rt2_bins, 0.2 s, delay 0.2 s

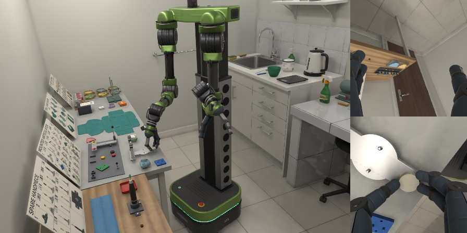R 449 55 831, -2 -2 -100, -95 -32 2, 24, tips 0 -22 144, 12 19 146, -12 19 146. L 390 563 1095, 41 46 -79, -38 87 30, 126, tips 0 75 145, 12 -74 147, -12 -74 147. Base. Camera 1191 1432 1705, -51 -76 -40, -81 59 -8

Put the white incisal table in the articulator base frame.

0 128 127 132 128 128 128 197 128 125 128 128 131 128 128 131 128 128 128 128 128 128 128 0 128 128 128 128 128 128 128 128 128 128 128 128
